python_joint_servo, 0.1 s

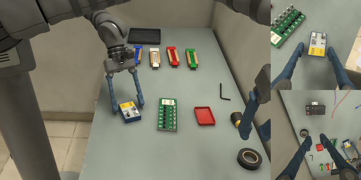R joints 103 2 95 81 37 122 -10, 470 -562 216, 1 20 -98, -91 41 8, 26. L joints 59 15 -87 110 -137 67 -20, 353 -179 23, -4 -61 -79, -100 7 0, 76. Camera 103 -793 601, 32 72 -61, 91 -41 0
right.servo_j([1.791, 0.039, 1.657, 1.422, 0.641, 2.122, -0.176])
right.gripper.move(0.026)
left.servo_j([1.022, 0.266, -1.520, 1.912, -2.399, 1.162, -0.358])
left.gripper.move(0.076)

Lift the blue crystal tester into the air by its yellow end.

left.gripper.move(0.036)
